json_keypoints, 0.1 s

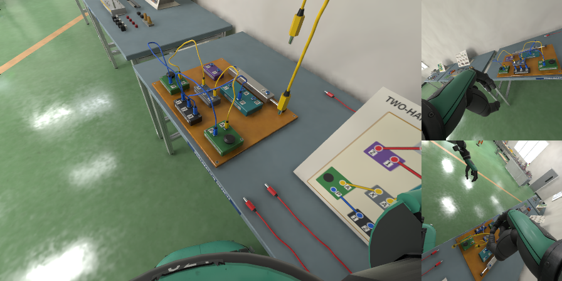R 351 -191 1353, 1 4 -100, 58 81 4, 0, tips 17 39 106, 19 52 107, 7 45 63, -10 43 56, -22 42 51. L 426 315 1136, 13 -28 -95, -82 51 -26, 31, tips 15 -24 124, 23 -70 125, 6 -70 125, -10 -40 66, -21 -39 60. Base. Head -11 49. Camera 114 -18 1316, 57 -13 -81, -20 -98 2
{"right": {"points": [350.5, -196.4, 1472.7, 345.6, -199.4, 1352.4, 357.2, -183.1, 1353.2], "thumb": [17.4, 39.0, 106.5], "index": [19.1, 52.4, 107.3], "middle": [6.6, 44.7, 63.1], "ring": [-10.1, 42.8, 56.1], "little": [-22.0, 41.9, 51.1]}, "left": {"points": [410.8, 348.6, 1249.9, 404.8, 327.8, 1129.1, 446.9, 301.8, 1142.4], "thumb": [15.1, -23.9, 124.4], "index": [23.3, -69.9, 125.2], "middle": [5.9, -70.3, 125.2], "ring": [-9.9, -40.0, 66.5], "little": [-20.8, -39.3, 59.7]}, "base": [0.0, 0.0, 0.000], "head": [-0.198, 0.852]}

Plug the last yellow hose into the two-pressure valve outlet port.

{"right": {"points": [353.4, -194.1, 1472.3, 348.2, -197.3, 1352.1, 359.8, -181.0, 1352.8], "thumb": [18.4, 45.6, 102.8], "index": [20.0, 47.4, 104.6], "middle": [6.6, 44.7, 63.0], "ring": [-10.6, 42.2, 55.7], "little": [-21.3, 41.0, 51.4]}, "left": {"points": [413.5, 350.8, 1248.3, 406.9, 329.7, 1127.6, 449.4, 303.5, 1140.9], "thumb": [14.9, -23.1, 124.4], "index": [23.3, -70.0, 125.2], "middle": [5.9, -70.0, 125.4], "ring": [-10.0, -40.0, 66.5], "little": [-21.0, -39.4, 59.5]}, "base": [22.3, 20.6, -0.057]}
